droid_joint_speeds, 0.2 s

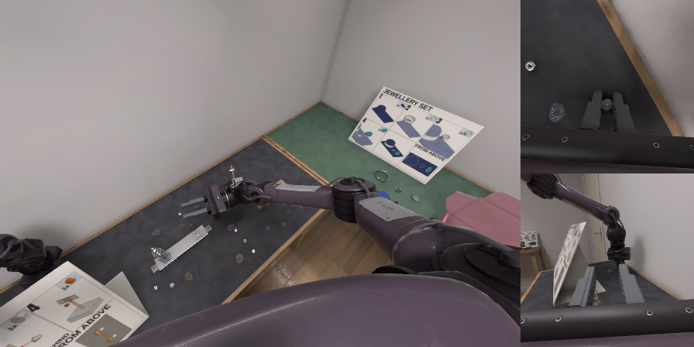R joints 48 17 -90 60 -2 59 -133, 463 140 1038, -16 98 11, 99 17 0, 30. L joints 35 61 -58 53 -49 -29 -29, 439 638 868, 5 40 -91, 99 -13 0, 14. Torso joints 899. Base. Head -15 52. Camera 129 -16 1603, 59 -16 -79, -26 -97 0

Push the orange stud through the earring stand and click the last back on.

[0.00, -0.08, 0.00, -0.02, 0.01, -0.06, 0.01, 0.73, 0.00, 0.14, 0.05, 0.22, -0.15, -0.04, 0.11, 1.00, 0.000, 0.000, 0.000, 0.00, 0.00, 0.00]
